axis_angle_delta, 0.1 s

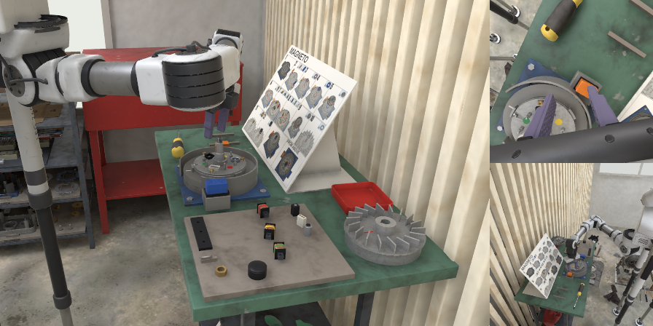R 569 218 89, -14 9 -99, 53 85 0, 48. Base. Camera 636 -888 519, 1 90 -43, 100 0 2

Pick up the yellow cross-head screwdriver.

position: -2.0 1.3 -0.3; rotation: 0.14 0.15 -0.98 9.7
base: 0.0 0.0 0.0
